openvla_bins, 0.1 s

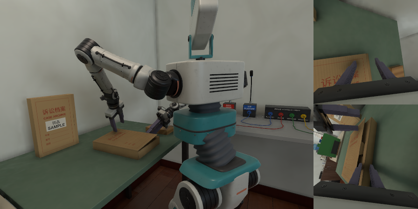R -48 188 1087, -66 65 -38, 30 69 66, 29. L -247 136 1126, 3 76 65, 40 -60 69, 72. Base. Camera 407, -3 -99 -17

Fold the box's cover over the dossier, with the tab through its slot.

127 128 127 128 128 128 56 128 129 129 128 128 128 143 128 128 128
